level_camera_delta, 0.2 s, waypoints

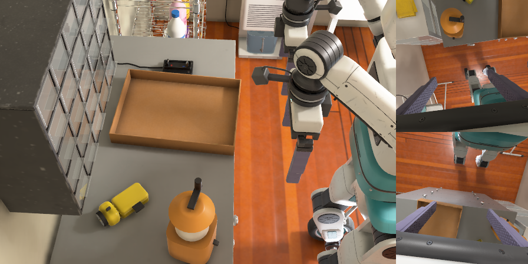R 226 850 833, 1 100 -1, -7 -1 -100, 128. L 190 765 532, 0 100 0, 6 0 100, 128. Camera 1215, 0 80 60, 100 0 0

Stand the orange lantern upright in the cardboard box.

R491518482481516493500 L500500500
